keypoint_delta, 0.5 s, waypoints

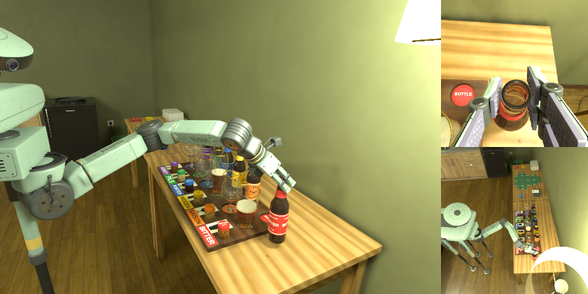R 209 363 721, 66 70 27, 44 -7 -90, 27. Base. Camera 602, 1 33 95, 100 -2 0

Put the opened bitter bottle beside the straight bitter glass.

R520490520505499491495501509 B500500500
